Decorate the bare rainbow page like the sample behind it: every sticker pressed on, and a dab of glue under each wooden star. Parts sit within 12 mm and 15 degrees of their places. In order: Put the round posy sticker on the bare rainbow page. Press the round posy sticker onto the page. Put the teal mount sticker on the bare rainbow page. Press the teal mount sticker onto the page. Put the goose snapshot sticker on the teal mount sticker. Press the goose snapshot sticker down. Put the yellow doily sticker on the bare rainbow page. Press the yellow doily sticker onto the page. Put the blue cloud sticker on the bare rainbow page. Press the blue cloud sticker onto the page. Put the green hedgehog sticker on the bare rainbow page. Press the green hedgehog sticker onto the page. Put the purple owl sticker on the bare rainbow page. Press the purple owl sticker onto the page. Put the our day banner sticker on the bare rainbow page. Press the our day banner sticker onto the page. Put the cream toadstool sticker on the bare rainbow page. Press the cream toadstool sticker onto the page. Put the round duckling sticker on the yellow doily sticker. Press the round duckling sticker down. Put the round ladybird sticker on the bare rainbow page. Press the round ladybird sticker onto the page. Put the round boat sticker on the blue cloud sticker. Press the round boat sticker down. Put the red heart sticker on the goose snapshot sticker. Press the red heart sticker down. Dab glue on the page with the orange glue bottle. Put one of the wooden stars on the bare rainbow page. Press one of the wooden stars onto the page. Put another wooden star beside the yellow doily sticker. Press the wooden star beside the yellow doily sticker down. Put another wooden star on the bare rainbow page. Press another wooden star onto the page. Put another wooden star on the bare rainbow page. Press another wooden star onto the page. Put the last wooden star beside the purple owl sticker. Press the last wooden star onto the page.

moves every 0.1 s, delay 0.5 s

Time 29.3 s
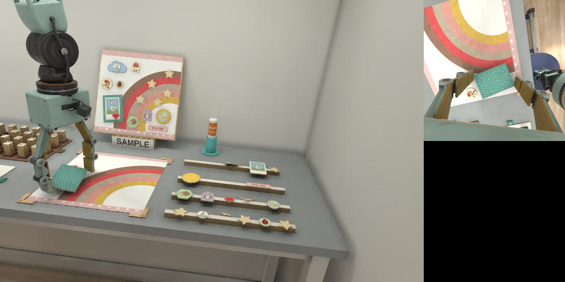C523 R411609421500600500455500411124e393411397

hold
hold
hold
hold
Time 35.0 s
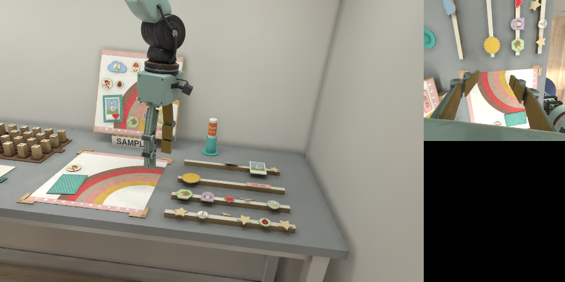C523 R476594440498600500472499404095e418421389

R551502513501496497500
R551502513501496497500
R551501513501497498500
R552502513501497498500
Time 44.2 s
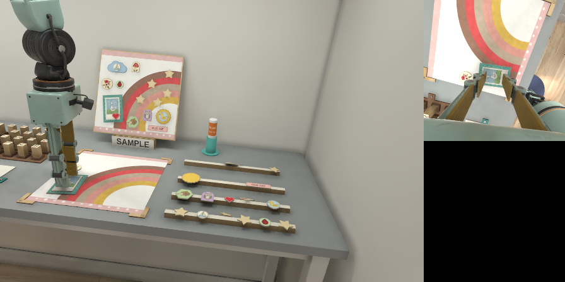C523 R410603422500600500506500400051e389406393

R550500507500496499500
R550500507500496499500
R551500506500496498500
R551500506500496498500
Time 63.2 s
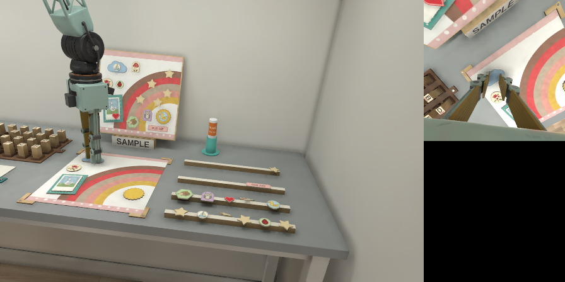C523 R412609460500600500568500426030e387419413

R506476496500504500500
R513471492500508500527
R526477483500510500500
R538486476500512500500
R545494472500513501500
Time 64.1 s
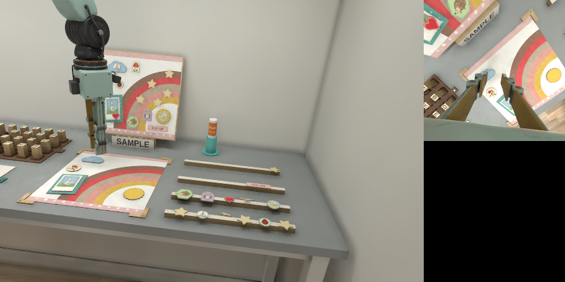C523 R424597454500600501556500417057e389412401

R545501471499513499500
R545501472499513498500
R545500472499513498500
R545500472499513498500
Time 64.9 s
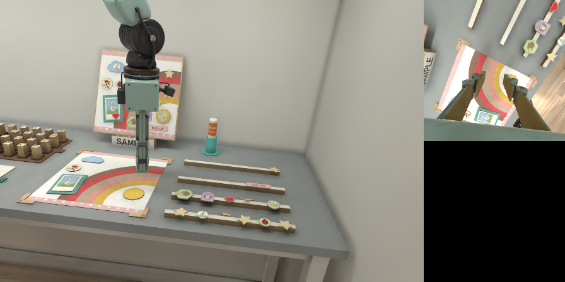C523 R464597430499600501519501402057e414415385

R526509484498508498500
R515512492
R507512498499501498500
R503508500
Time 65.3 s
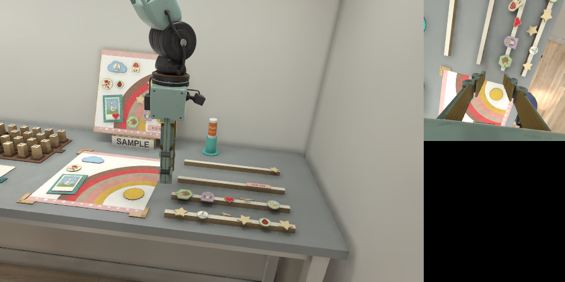C523 R484597418498600501499501400057e425419377

hold
hold
R499499501
hold
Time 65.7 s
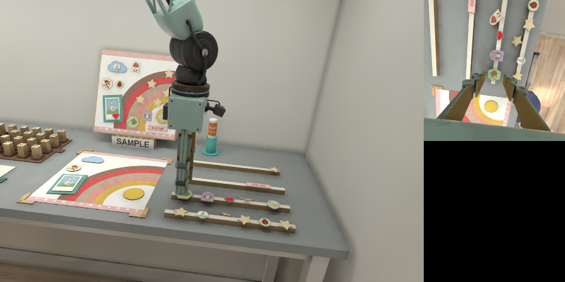C523 R492602414499600500491500400057e431423376

hold
R500508501500499500500
R499515501500497500500
R499514501
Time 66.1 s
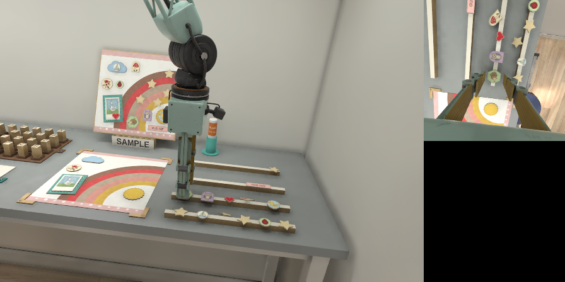C523 R492602414500600500491500400057e431424377

R499506500
R500502500
hold
hold
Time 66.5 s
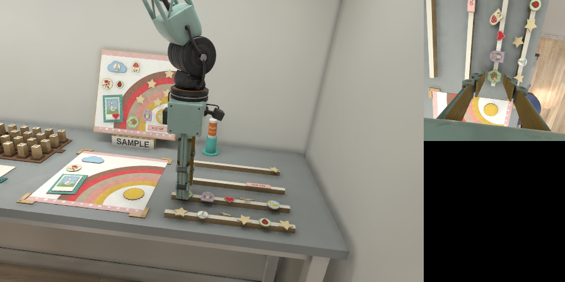C523 R492606414500600500493500400057e433426378

R500500500500500500481
R500500500
hold
hold
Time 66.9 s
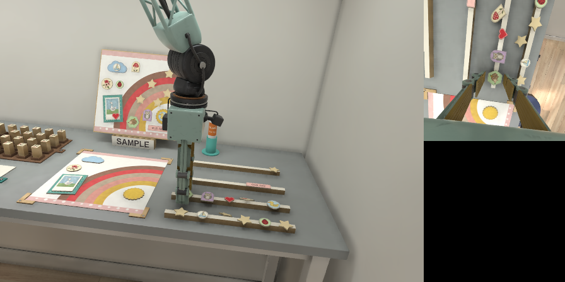C523 R492607414500600500494500400057e434427379

hold
hold
R500500500500500500494
hold
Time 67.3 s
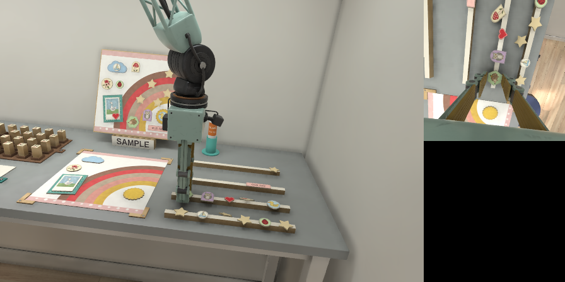C523 R492607414500600500494500400043e434427378

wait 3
R500491500
R498483500
R489479499
R479481499
R465487499
R456493499500501501500
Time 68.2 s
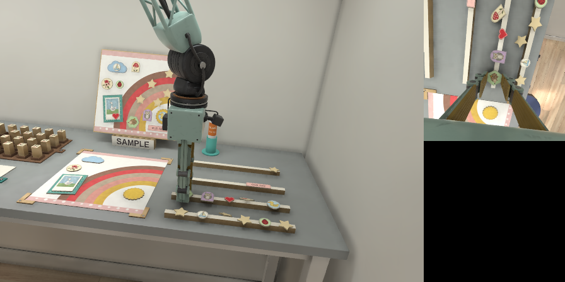C523 R492607414500600500494500400042e433426378

R452498498
R451499498
R451500498
R451501498499501502500
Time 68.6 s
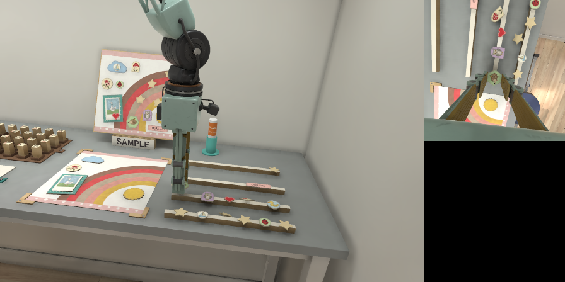C523 R485599414501600500494500400042e424418376

R451500498
R451501498500501502500
R452504498
R454509498
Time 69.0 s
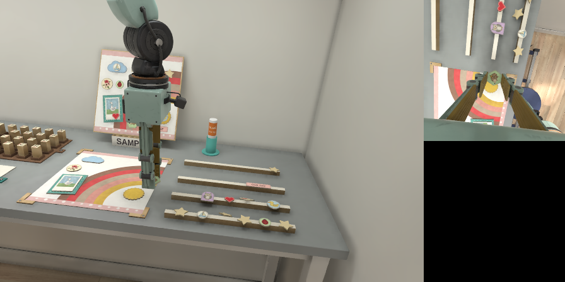C523 R464598413502600501493501400042e413410377

R464517499
R476522499500501502500
R488522500
R495517500
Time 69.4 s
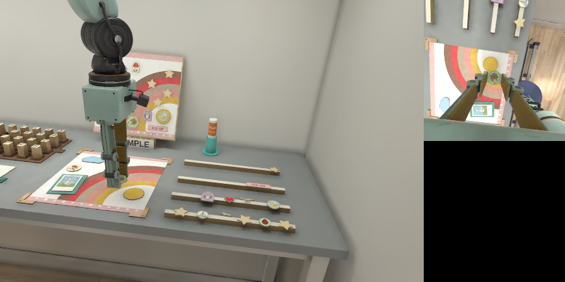C523 R442598411502600500491501400042e403406379

R499510500500500501500
R500506500500500500510
R500503500500500500508
hold
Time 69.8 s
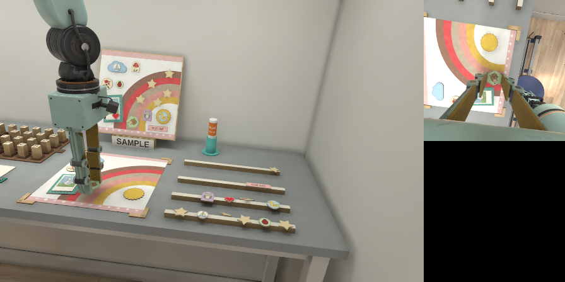C523 R428606410501600500490500400042e403409386

hold
hold
hold
R500498500
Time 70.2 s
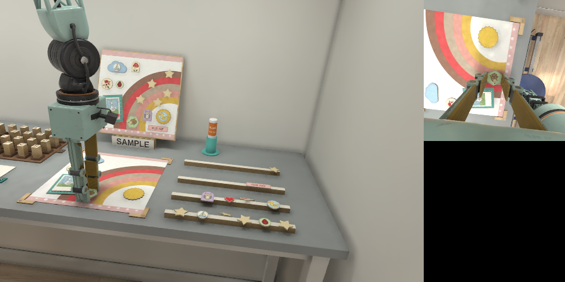C523 R428610410500600500490500400046e405411388

R500495500500500500490
R500495500500500500463
hold
hold
hold
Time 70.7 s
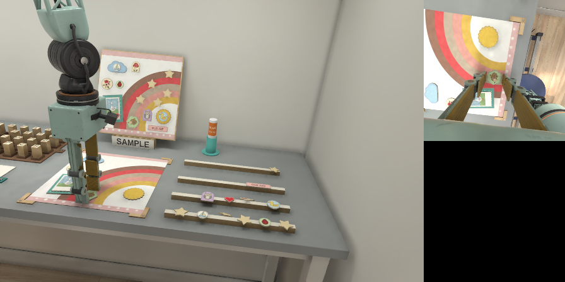C523 R428609410500600500490500400050e405411387

hold
R500501500
R500506500
R500511500
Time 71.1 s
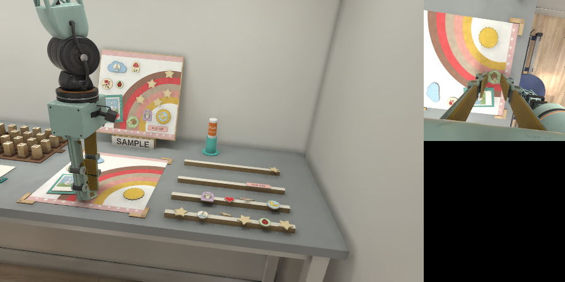C523 R428608410500600500490500400025e404410387

R500509500
hold
hold
R500498500
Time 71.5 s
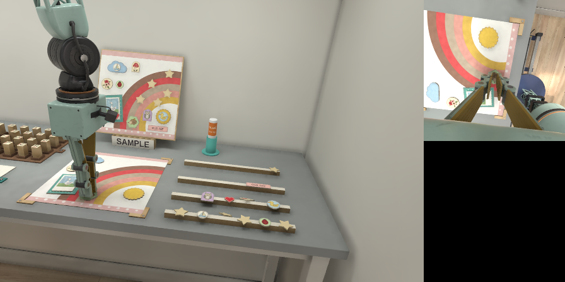C523 R428609410500600500490500400013e405411387

R501488500
R506476500
R515470500500500500540
R531477500500500500540
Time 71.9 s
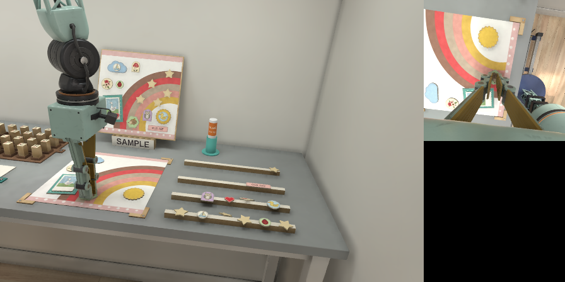C523 R428610410500600500490500400013e405411388

R546486501500500500540
R553494501500500500540
R554498500500500500529
R554500500
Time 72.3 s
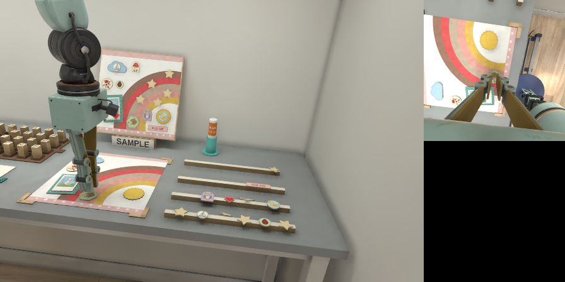C523 R431601410500600500490500400013e401406381

R554500501
R553500501
R554501500
R554501500
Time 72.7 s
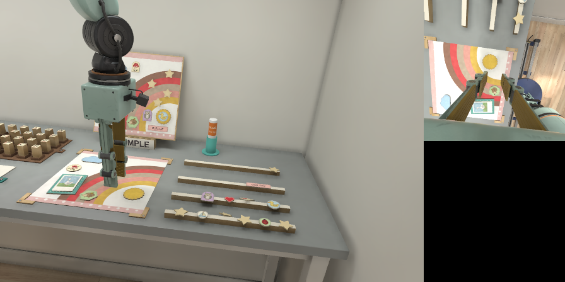C523 R452597411499600500491500400057e410408376

R554500500
R554501501500499497500
R552503501
R543506500
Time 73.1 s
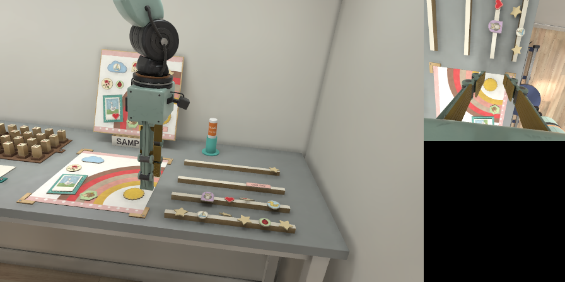C523 R475597412498600500491500400058e421415375

R532509500
R519511501
R509513500
R503508500
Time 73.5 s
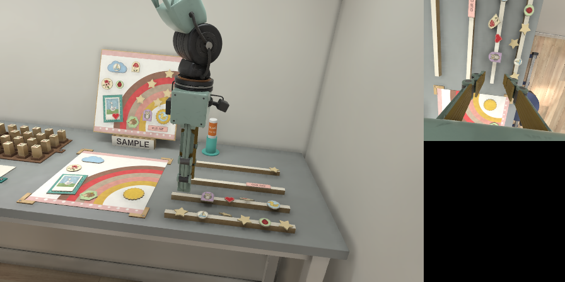C523 R498597413498600500491500400058e433424374

hold
hold
R500508500
R500515499
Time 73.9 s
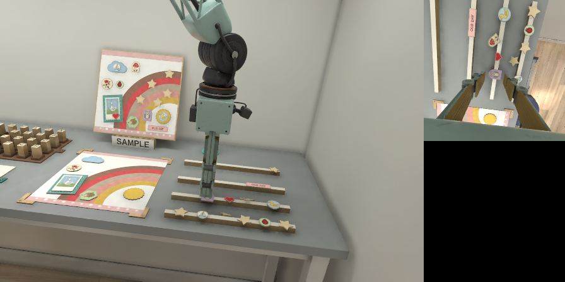C523 R508602413499600500491500400058e439430375

R500514500
R500506500
hold
hold
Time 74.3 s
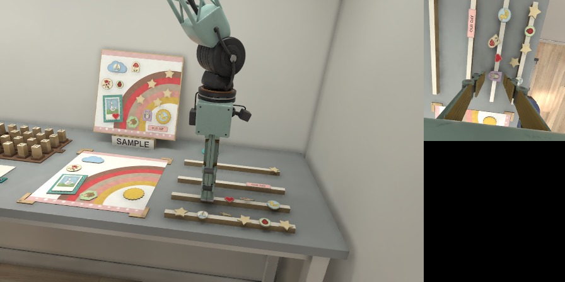C523 R508603413500600500491500400058e440430375

hold
R500500500500500500481
hold
hold
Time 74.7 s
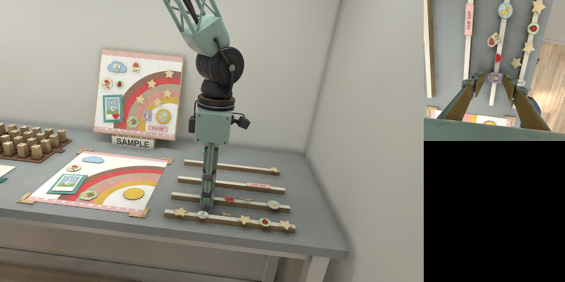C523 R508607413500600500491500400058e441432376

hold
hold
hold
R500500501500500500495
R500500500
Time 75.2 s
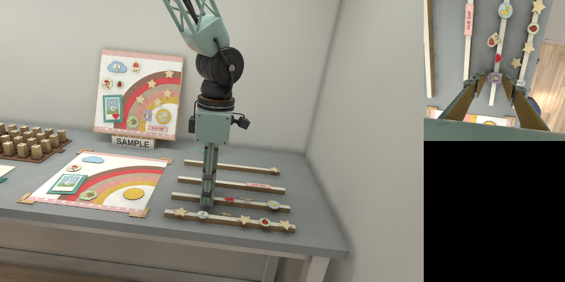C523 R508607413500600500491500400043e441432376

hold
hold
R500491500
R498483500
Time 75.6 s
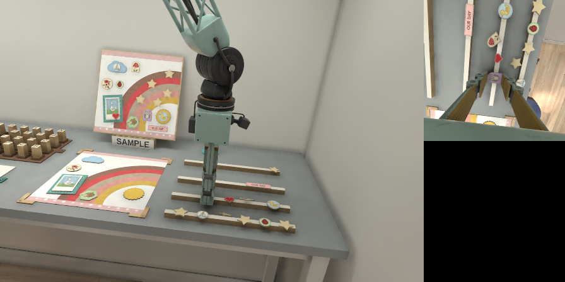C523 R508607413500600500491500400043e441432376

R489478501
R478482502
R464487503
R454494504
R449498505
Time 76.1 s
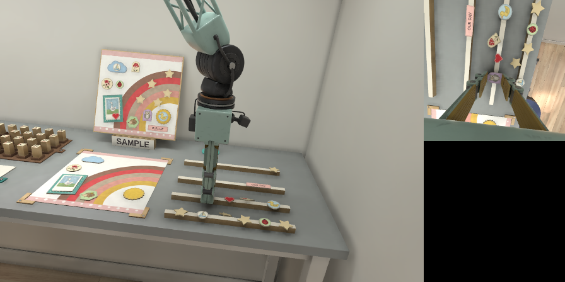C523 R508603413501600500491500400043e439430375

R449499504
R449500504
R449501504
R450501504
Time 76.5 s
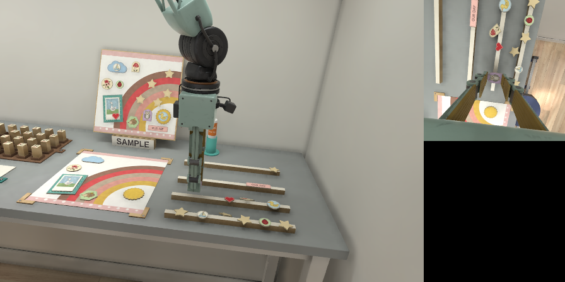C523 R493598414502600501491501400043e429421375

R450500504
R449503504
R452508504
R462517504
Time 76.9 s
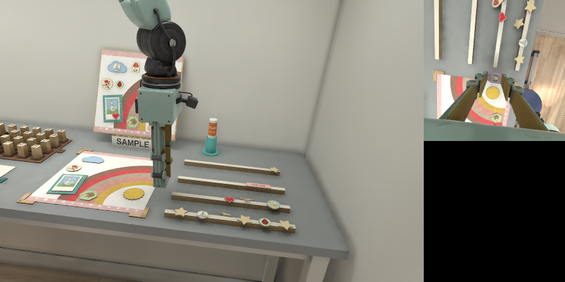C523 R471598415502600500491501400043e418414377

R474523503
R487523501
R495518500
R499511500
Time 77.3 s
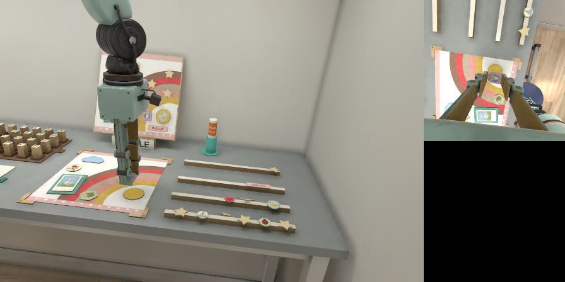C523 R449599416502600500491500400043e407409381

R500507500500500500510
R500503500500501500508
hold
hold
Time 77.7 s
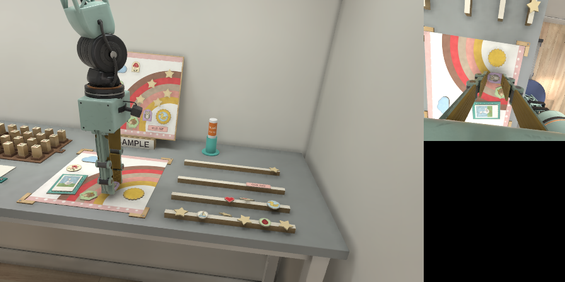C523 R442608417500600500491500400043e410414387

hold
hold
hold
hold
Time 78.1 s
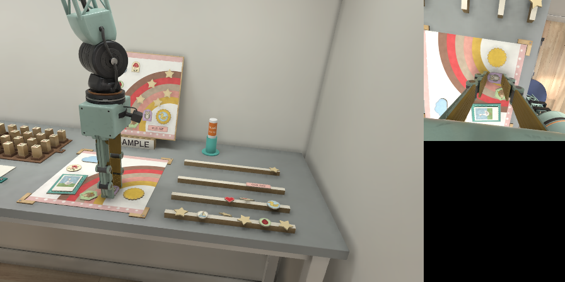C523 R442610417500600500491500400051e411415388

R500497500
R500495500500500500490
R500495500500500500462
hold
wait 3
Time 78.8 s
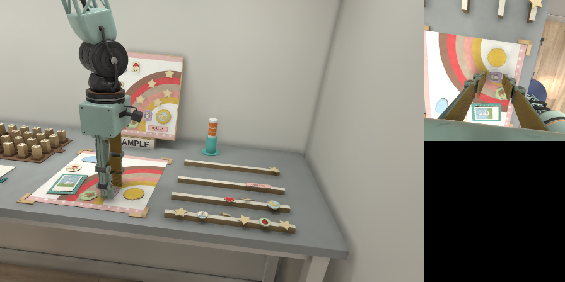C523 R442609417500600500491500400051e410414387

hold
hold
R500501500
R500507500
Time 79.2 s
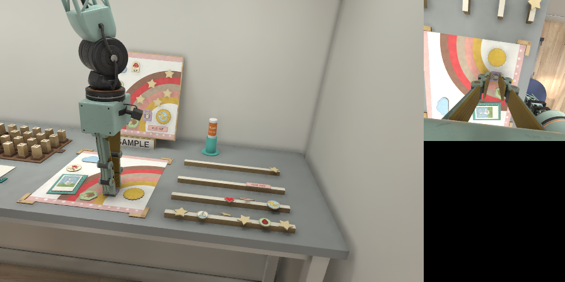C523 R442608417500600500491500400014e410414387

R500511500
R500509500
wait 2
R500498500
R501488500500499500500
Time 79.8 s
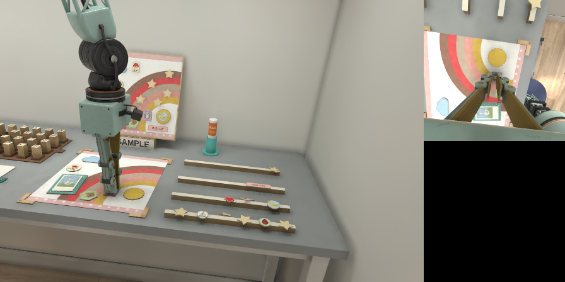C523 R442610417500600500491500400013e411415388

R505476500500493500500
R513471501500486500540
R527477503500482500540
R540484505500481500540
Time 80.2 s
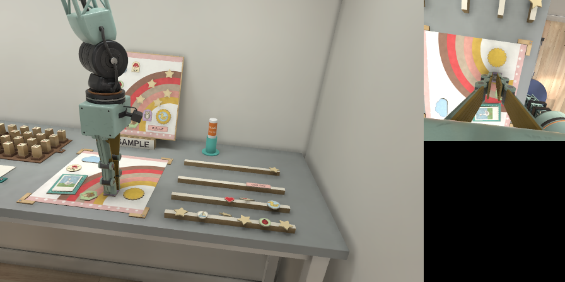C523 R442609417500600500491500400013e410414388

R548493505499481500540
R550498505500481500540
R550501505500481499540
R549500504500481499528
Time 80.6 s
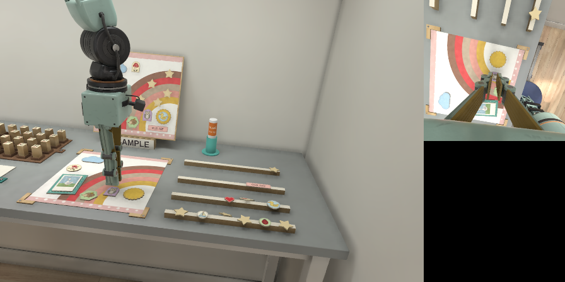C523 R446600417500600500505500400014e407409382

R549500506500481498500
R550501505500481498500
R550500505501481498500
R549501505501482498500
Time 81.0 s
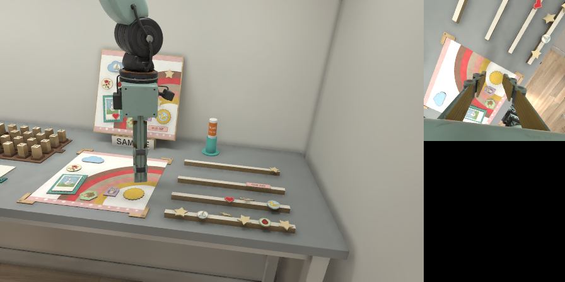C523 R466597420499600500534501406067e417415380

R549500505501482498500
R549501505500481498500
R549501504500481497500
R550500505501481497500
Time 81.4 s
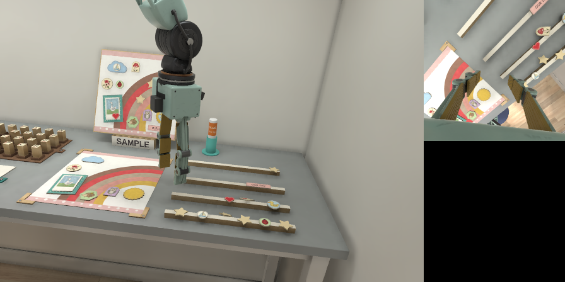C523 R487597423498600499560501420088e428423380

R549500506501481498500
R549501505501481498500
R549502505501481498500
R548502505501482498500
